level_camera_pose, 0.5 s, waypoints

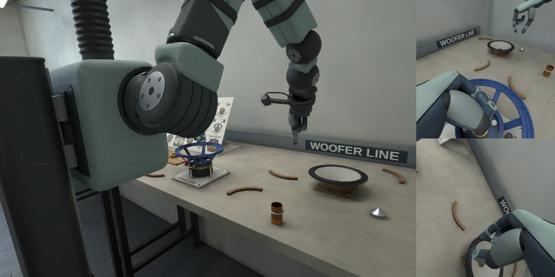R 236 178 658, 0 100 0, 32 0 95, 8, tips 13 25 104, 13 54 105, 6 37 62, -8 34 56. L -53 206 828, 10 67 -74, -97 -11 -23, 0, tips 22 -39 71, 14 -42 105, 5 -37 67, -9 -34 60. Base. Camera 351, -2 23 97, 100 7 0
R559544415500600500532500595008t500500500i500500500m500500500r500500500 L487552457510567426403489477000t500500500i500500500m500500500r500500500 B500500500

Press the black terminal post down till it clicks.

R551542422494600502534500594004t500502500i500499500m499500500r499500500 Lt497502497i500501500m500500496r500500496
